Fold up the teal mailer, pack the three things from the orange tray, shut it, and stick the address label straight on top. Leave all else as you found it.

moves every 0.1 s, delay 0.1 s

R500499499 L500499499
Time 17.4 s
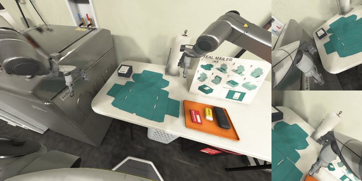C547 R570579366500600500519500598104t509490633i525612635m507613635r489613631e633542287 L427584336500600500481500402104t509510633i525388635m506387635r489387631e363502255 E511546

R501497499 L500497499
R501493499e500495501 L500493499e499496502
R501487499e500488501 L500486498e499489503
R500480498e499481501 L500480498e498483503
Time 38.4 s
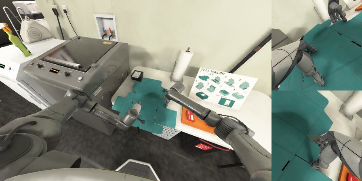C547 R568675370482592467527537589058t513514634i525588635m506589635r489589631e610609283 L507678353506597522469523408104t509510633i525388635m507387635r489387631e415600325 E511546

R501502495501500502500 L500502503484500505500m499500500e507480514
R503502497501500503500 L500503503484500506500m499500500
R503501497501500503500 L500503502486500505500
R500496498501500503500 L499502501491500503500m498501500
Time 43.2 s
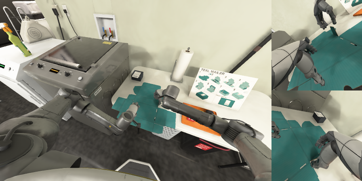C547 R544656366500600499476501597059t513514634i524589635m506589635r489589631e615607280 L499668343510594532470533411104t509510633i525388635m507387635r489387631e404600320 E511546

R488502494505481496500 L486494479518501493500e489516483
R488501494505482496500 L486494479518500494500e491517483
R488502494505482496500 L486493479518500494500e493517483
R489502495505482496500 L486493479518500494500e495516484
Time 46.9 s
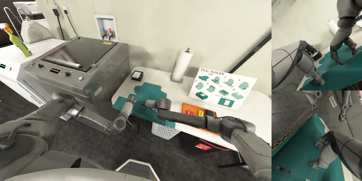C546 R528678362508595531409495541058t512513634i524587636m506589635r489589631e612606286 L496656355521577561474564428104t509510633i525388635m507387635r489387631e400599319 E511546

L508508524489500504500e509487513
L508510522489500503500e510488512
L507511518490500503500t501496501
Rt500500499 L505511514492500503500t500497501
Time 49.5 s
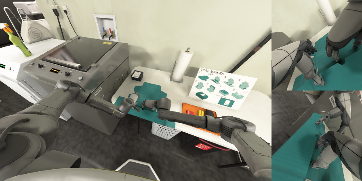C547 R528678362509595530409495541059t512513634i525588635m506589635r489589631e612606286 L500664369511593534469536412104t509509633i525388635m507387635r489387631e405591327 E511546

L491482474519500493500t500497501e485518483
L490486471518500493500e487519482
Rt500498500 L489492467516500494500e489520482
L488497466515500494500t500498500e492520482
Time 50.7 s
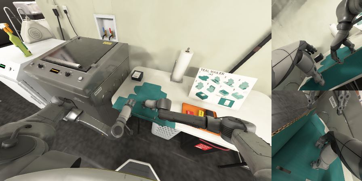C547 R528678362507595531409494540059t512513633i525588635m506589635r489589631e612606285 L493656348524570568477572435104t509510633i525388635m507387635r489387631e398604315 E511546

Rt500499501 L487500488t502490500i500509500m500509500r500508500
L476501479t502490500i500510500m500510500r500510500e482496490
Ri503506501 L466504474499500501500t501491499i500509499m500510500r500510500e475492487
L460510480495501502500t501491500i500510500m500510500r500511500e470485486
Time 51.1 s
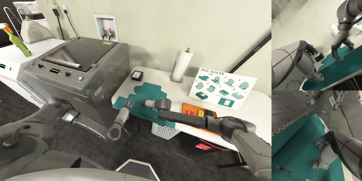C547 R528678362508595531409495540059t512513634i525588635m506589635r489589631e612606285 L486656342524570568477572434083t511498634i525400636m507398635r489397631e390602311 E511546

L457516489492501503500t502490500i500510500m500511500r500511500e468478488
L457522497489501504500t501495500i500505500m500505500r500505500e471474490
Ri503507500 L460525503489501504500t501496500i500504500m500505500r500505500e476475492
L470527506491501503500t500497500m500501500e486484496
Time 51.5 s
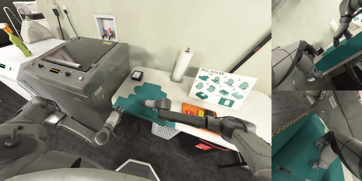C546 R528678362508595531409494540059t512513634i525588636m506589635r489589631e613606285 L468664337521578558472562427063t512488634i525410635m506408635r489408631e379593306 E511546

L483529507494501502500t500489500i499507500m500504500e498498499
L494530507497500502500t500500501i500501500m500501500e506509501
L501528508499500501500t500503500i500499500m500501500e511513503
L503518514499503501500t499505500
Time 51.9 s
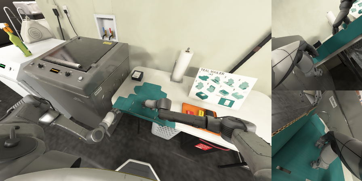C546 R528678362508595531409495540059t512513634i525588635m506589635r489589631e613606285 L462675340520583553470556423052t513482634i525415636m506411635r489411631e379593306 E511546

L504506521499507501500
L505498525497510501500
Rt500499501 L507495526495512500500
L508495524492514500500e503471519
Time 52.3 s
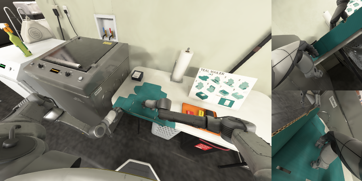C546 R528678362508595531409495540059t512513634i525588635m506589635r489589631e613606285 L463679347523584549463555425058t512487634i525412636m506412635r489411631e381591309 E511546

L509495521490515500500e505469520
Rt500499500 L511494518488515501500
L514494514486513502500
Ri502508501 L517492510484510503500i500498500e508478514
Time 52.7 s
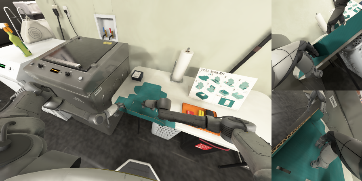C547 R528678362509595531409495540059t512513635i525588635m506589635r489589631e613605286 L468678355532589533448545428058t512487634i525413636m506412635r489411631e383579317 E511546

L519490506484508505500e508482512
L522487500485505508500e514479517
Ri503508500 L525486493487501510500i500498500e524475524
L525487486491498511500e535469530
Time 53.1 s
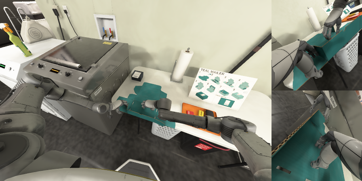C547 R528678362508595531408495540059t512513634i525588636m506589635r489589631e613605285 L476674357526596507437522426058t512487634i525412636m506411635r489411631e389568325 E511546

L523490481494495513500i501498500e541471530
Rt500499500i503508500 L520495478498492513500e541483525
L516499475500490512500e538496519
R501510498 L510502476502490510500e526508511
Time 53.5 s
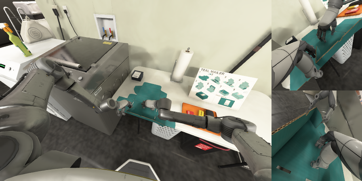C547 R528678362508595531408495540059t513514634i525588635m506589635r489589631e612605285 L484671349510599500441506419059t512487634i525411636m506411635r489411631e404561335 E511546

L506504480502492507500e513518503
L503503488e505514500
L501502495e503507500
L500500499501500501500i500501500e500502500
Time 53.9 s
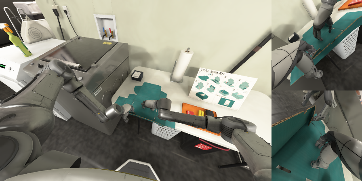C547 R528678362508595531408495540059t513514634i525589635m506589635r489589631e613606285 L486671342503600502448503414060t512487634i525410636m506411635r489411631e407565336 E511546

Li500501499e501502500
Li500502499
Rt500498500
hold
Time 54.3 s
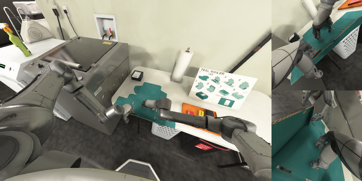C547 R528678362508595531408495540059t513514634i525589635m506589635r489589631e613605285 L486671342502600503448504414059t512487634i525411635m506411635r489411631e407565336 E511546

R501508498t500501500i501501500m500498500r500498500 L499500502500501499500
R501504498t501505500i500495500m500494500r500494500 L497499508499503498500i500502501e486500494
R500496498t501509500i500490500m500491500r500491500 L493497516498506496500e475501488
R500482498t502511500i500488500m500489500r500489500 L488497522498510492500e465501482
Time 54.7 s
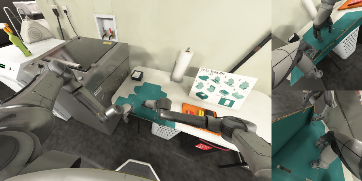C547 R528678361508595530408495540057t513514634i525589635m506586635r489587631e613605285 L486671343503600503447504415059t512487634i525411635m506411635r489411631e405565334 E511546

R501468500499500499500t501509500i500489500m500495500r500495500 L485494523499511490500e465501480
R505462502497500500500t500502500i500496500m500496500r500496500 L487484515500508492500i500499500e472493484
R509466504494499500500t500502500i500497500m500498500r500498500 L493473507
R515475507489499501500t500506499i500495499m500497499 L500463502500501498500
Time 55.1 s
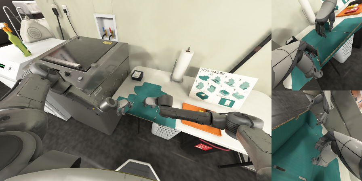C547 R530666361509596527408497540035t514525634i525576635m506576635r489577631e618594289 L481667351514599500436509423059t512487634i525412636m506411635r489411631e391562326 E511546

R519483510486499501500t500499500i500499500m500499500 L506462501500501500500
R522490512485500501500t500499500 L517472502500501502500
R522493512485500501500t500498501 L529486504500501504500e535481523
R522494513484500501500 L541497505501501506500e552487530
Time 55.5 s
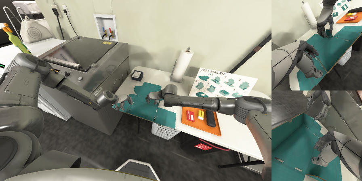C547 R536661364507599512408502539032t515526634i525574635m506575635r489576631e618579296 L484655352514599500436509424059t512487634i525412636m506411635r489411631e392553328 E511546

R521493513484500502500 L548504507501501507500e562492530
R521493512484499502500 L550507506501501507500e566495526
R520494511485499501500 L547509506501502507500e563498520
R519494511485499501500 L538516504501502505500e552508513
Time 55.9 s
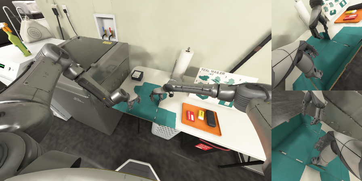C547 R545658369504599487407509537033t515526634i525574635m506575635r489576631e612570303 L504656355504600500434503425059t512487634i525412636m506411635r489411631e421548340 E511546

R518498510485499501500 L527525502501501503500
R516506509487499501500 L513534501501500502500
R511513506491499500500 L504535500e510535499
R505521502495500500500 L499532499e503532497
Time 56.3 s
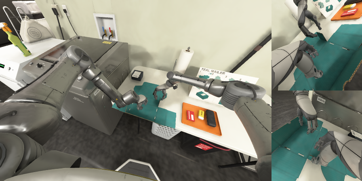C547 R553658373503595469407514533033t515526634i525574635m506575635r489576631e602574307 L513667357499600500433499426059t512487634i525412636m506411635r489411631e432558342 E511546

R502523499 L499525498e502525497
R500520498 L499519498e503519498
R500513498 L499513499e501515498
R500506498 L500509499e500511498
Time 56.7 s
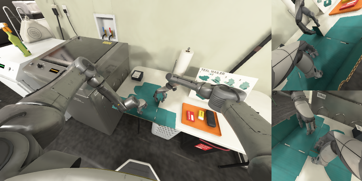C547 R554667373502594466407514533033t515526634i525574635m506575635r489576631e597580308 L513677357499600501433500426059t512487634i525412635m506411635r489411631e433566341 E511546

R500501499 L499508499
hold
Lt500499500
L499508498i500498500
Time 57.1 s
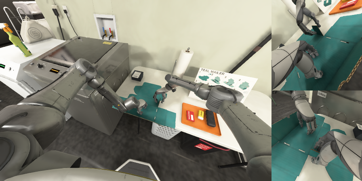C547 R554669374503594466407515533033t515526634i525574635m506575635r489576631e596581309 L514678358500600501433501426059t512488634i525413635m506412635r489411631e433567342 E511546

hold
Rt502512500i501493501m500492501r500510500 Lt500498500
Rt503520498i500486496m500486495r500514502 Li500497501
Rt504521497i499486496m500486494r500515501 Lt500498500
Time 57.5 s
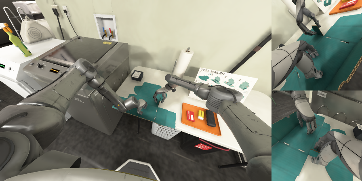C547 R554669374503594466407515533022t516532635i525571636m506570636r489581632e596581309 L514678358500600501433500426059t512488634i525413635m506412635r489411631e433567342 E511546

Rt503516496i498486495m499487493r500515500 Lt500497500m500499501
Rt502510497i498487494m499488493r500515499 Li500496500
Rt503516495i498487494m499488493r500515499
Rt505524490m500488492r500511499 Li501496500
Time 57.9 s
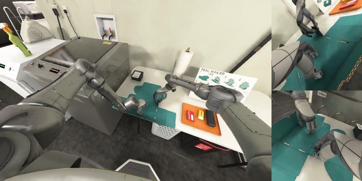C547 R554669374503594466407515533000t517544633i524558631m506558630r489602632e596581309 L514678358500600501432501426059t512488634i525413635m506412635r489411631e433567342 E511546

Rt506528488m500488492r500508499
Rr500505500 Lt501496500i501495500
Rt506528487
Rt506528487
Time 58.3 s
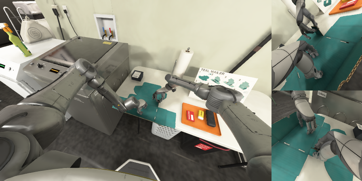C547 R554669374503594466407515533000t518545634i524558632m507558630r489612631e596581309 L514678358500600501433501426060t512488634i525412635m506411635r489411631e433567342 E511546

Li500497501
hold
R500499498500500499500
R499497495502500498500 Lt501495501
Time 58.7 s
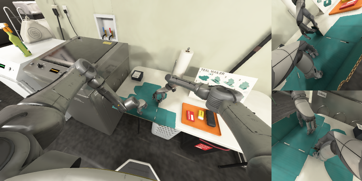C547 R554669374503594466407515533000t518545634i524558632m507559630r489613632e596581309 L514678358500600502432501426060t512488634i525411636m506412635r489411631e433567342 E511546

R497496489505500496500
R496496484507500495500
R495497482507499495500e523484492 Li500498500
R494499481507499495500e517484496
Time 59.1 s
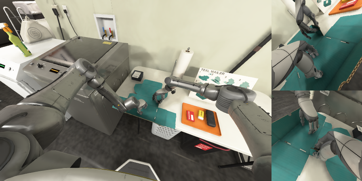C547 R553667369510596475408519534000t518545634i524558632m507558629r489613632e606576306 L514678357500600501432501427060t512488635i526412636m507412635r489411631e433567342 E511546

R493501481507500494500e514485496 Lt501497500
R492503481507500494500 Lt500495499i499501500m500501500
R492506480507499494500 Lt501490499i499504500m500502500
R492509480507499494500 Lt501483498i498507499m500503499
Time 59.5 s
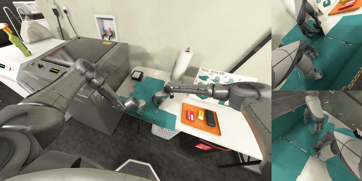C547 R551667364519597486409523536000t518545634i524558632m507558628r489613632e611569304 L514678357500600501432501427059t512490634i526414635m507414635r489411631e433567342 E511546

R493513481507500494500 Lt501484499i498505500m500502500
R494516482507500494500 Lt501489500i499503500m499500500
R496519484506500494500t503513494e501511497 Lt500495500i499501500m500498500
R497520487504500496500t504518492e500513497 Lt500498500i499500500
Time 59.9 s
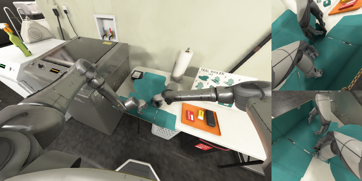C546 R548670360528596497412526538000t517542634i524556630m506556626r489613632e614569304 L514678358500600501432500426052t513483634i525414635m506415635r489411631e433567343 E511546

R498520490503500497500t505522490 Lt500499500i499500500m500498500
R499517493502500498500t506530487i499496498m499494498 Lt499500500i499499500
R501515495502501498500i499496498m499494497
R502511498i499495498m500493497 Lt500501500
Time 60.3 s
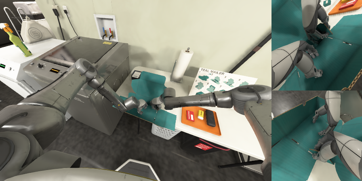C546 R547673357531595501412528539000t517540634i523553629m505552625r489613632e614572303 L514678358500600501432500426054t513484634i525414635m506413635r489411631e433567343 E511546

hold
Li500498501
Lt500502501m500499501
L497506500
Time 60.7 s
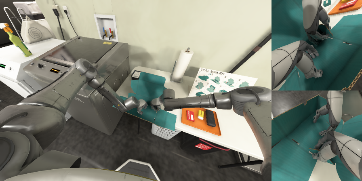C546 R547674356531595502413528540000t517540634i523553629m503553624r489613632e614574302 L514678358500600501432501426054t513484633i525415635m506413635r489411631e433567343 E511546

R505508500500500502500 L496499500
R506509499501500504500 L495487499
R506510498502501506500 L494468498t500501500i499500500m500501500r500501500e493470503
R504509496503501507500 L491454497t500501500i500499500m500499500r500499500e491457503
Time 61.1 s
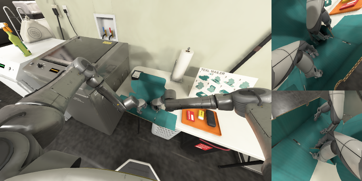C547 R547675356528596503412524540000t517541634i523555630m504552624r489613632e615574300 L513674357500600501433500426057t513485634i525412636m506412636r489411631e432565342 E511546

R504508495503500507500 L484453500499498500500t500501500m500499500r500499500e485456501
R504508496502500505500 L476461507498496500500
L466474517497493499500e463479492
R502506498 L457486524497491499500e456493488
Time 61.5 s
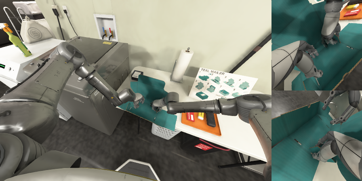C547 R547677355520598507410516540000t517541634i523555630m503553625r489613632e619578296 L505657359500600500436500424058t513486634i525412636m506411636r489411631e424549342 E511546

L452494527497490499500r500501500e460496487
L452496528497490499500e466495487
L453496528497489499500e472492488
L455497527497489499500e477494489
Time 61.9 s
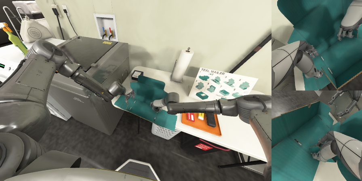C547 R547677355520598507410516540000t517541634i523556630m503553625r489613632e620578295 L486654370503600495447497415058t513486634i525412636m506411636r489411631e408545336 E511546

L460500528497491499500e484496492
L469506530497493499500e494502497
L486513533498495499500e511510506
L502519533498497499500e523516512
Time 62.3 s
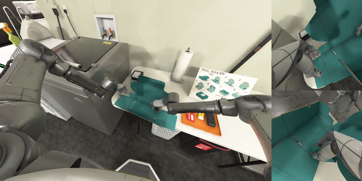C547 R548677355520598507410516541000t517541634i523556630m503553625r489613632e620578295 L471657384506599491458494409058t513486634i525412636m506411636r489411631e402544333 E511546

L512519526497499499500e524520512
Re498501501 L516518515497500496500e517524508
L520514501496500492500e505529502
L518511489497500490500e493530496
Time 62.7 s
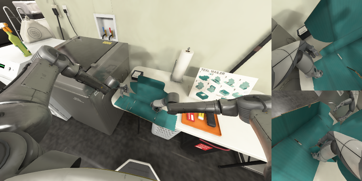C547 R547677355520598507410516541000t517542634i523556631m503553625r489613632e619578295 L476665391512598485458491409058t513486634i525412636m506411636r489411631e408553336 E511546

L510507478499500491500
L503504472502500494500
L497502470505499497500
L499501469506499498500
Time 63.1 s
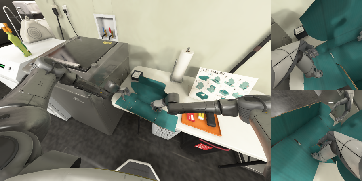C547 R548677355520598507410516541000t517542634i523557631m504552625r489613632e619578295 L479667381520597487459496409058t513486634i525411636m506411636r489411631e398562331 E511546

L506500470506500499500
L514501472506502500500
L519501475508504502500
L523501479511505503500e509516502
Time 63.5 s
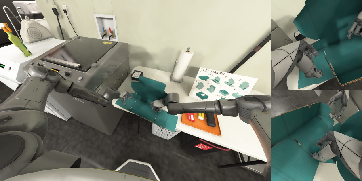C547 R548677355520598507410516541000t517542634i523557631m504552625r489613632e620578295 L483667371519598496457505410058t513486634i525411636m506411636r489411631e393569327 E511546

L527502485514505504500e515518505
L528503492515505504500e520521506
L526503499514505502500e520521505
L523502505512505501500e518518504
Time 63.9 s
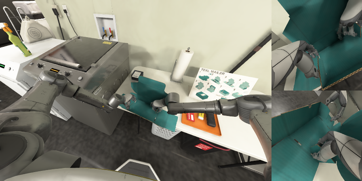C547 R548677355520598507410516541000t517542634i523557631m504552625r489613632e619579295 L492668368515598513451518415059t512486634i525411636m506411636r489411631e398575328 E511546

L518503507509503501500
L513502506506502500500
L507501503
hold
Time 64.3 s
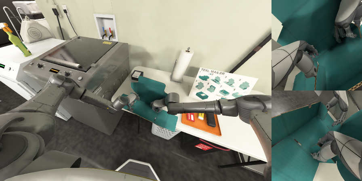C547 R548677355520598507410516541000t517542634i523557631m504552625r489613632e619578295 L499669371515596523447527420059t512486634i525411636m506411636r489411631e404581329 E511546

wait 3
L501499499
hold
L500499498
Lt500501499
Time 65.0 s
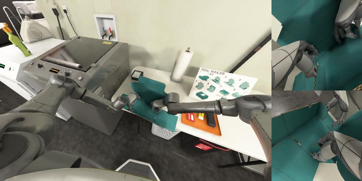C547 R548677355520598507410516541000t517542634i523557631m504552625r489613632e619578295 L499669371515596523447528420059t512486634i525411636m506411636r489411631e404581329 E511546

L500499499
hold
L501499500
L503499501501502500500
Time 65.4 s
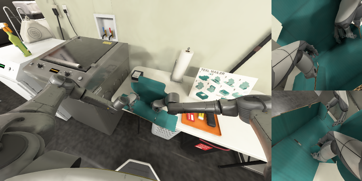C547 R548677355520598507410516541000t517542634i523557631m504552625r489613632e619578295 L499669371515596523447528420059t512487633i525411636m506411636r489411631e404581330 E511546

L505500503501503500500
L507500505500504500500t500499501
L508500506500504500500
L507499505500504500500
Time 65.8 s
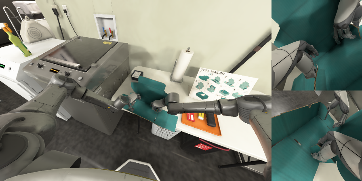C547 R548677355520598507410516541000t517542634i523557631m504552625r489613632e619578295 L502669373516596523442528423059t512487634i525411636m506411636r489411631e406581330 E511546

L505499503500503500500
hold
hold
hold
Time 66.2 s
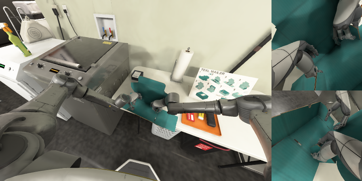C547 R548677355520598507410516541000t517542634i523557631m504552625r489613632e619578295 L503669374517596522440528425059t512486634i525411636m506411636r489411631e406581331 E511546

L493499496497499500500
L486498494493498500500
L478496494489496500500e489480501
L475492495487496500500e488473502
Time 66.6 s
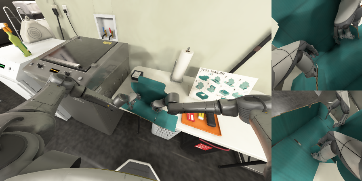C547 R548677355520598507410516541000t517542634i523557631m504552625r489613632e619579295 L498669372516598514443521421058t513486634i525411636m506411636r489411631e403577330 E511546

L481480498490497500500e489467503
L490469500494498501500e495465505
L488468506496498504500e500459507
L480474513495498507500e503455507
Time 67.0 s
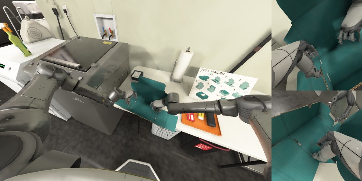C547 R548677355520598507410516541000t517542634i523557631m504552625r489613632e619579295 L492659372515599504446511417059t512486634i525411636m506411636r489411631e399563332 E511546

L468483521493497510500e509451509
L461490527491496512500e519448510
L462494531491496513500e526457511
L471496533493496512500e530468511
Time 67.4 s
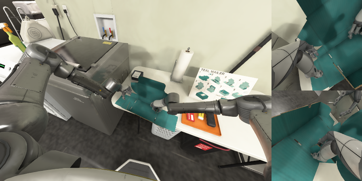C547 R548677355520598507410516541000t517542634i523557631m504552625r489613632e619579295 L477654382500600493449494414059t512486634i525411636m506411636r489411631e404544335 E511546

L490500535496497508500e532487512
L507505537498499504500e534504513
L515512533e530519512
L515519526e524527509
